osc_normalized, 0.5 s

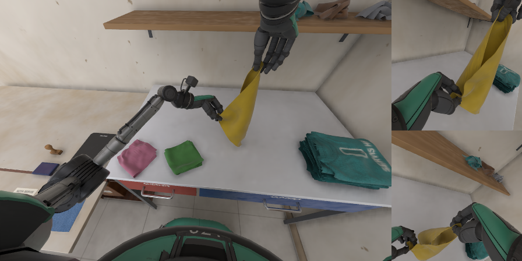R 502 -127 1185, 1 0 -100, 83 -56 1, 0, tips 17 49 121, 25 54 125, 4 54 126, -12 48 121, -27 50 110. L 487 -48 992, -33 -68 -66, -90 44 0, 0, tips 16 -45 121, 21 -57 125, 5 -54 123, -12 -52 122, -27 -54 110. Base. Head 6 46. Camera 110 8 1353, 64 7 -76, 10 -99 -1

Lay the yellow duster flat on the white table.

[0.067, -0.185, -0.103, 0.006, -0.003, -0.392, 1.00, 0.000, 0.000, 0.000, 0.000, 0.000, 0.000, 0.000, 0.000, 0.000, 0.000, 0.000, 0.000, 0.000, 0.000, 0.000, 0.079, 0.077, 0.084, 0.270, -0.111, 0.047, 1.00, 0.000, 0.000, 0.000, 0.000, 0.000, 0.000, 0.000, 0.000, 0.000, 0.000, 0.000, 0.000, 0.000, 0.000, 0.000, 0.000, 0.000, 0.000, 0.000, 0.000]
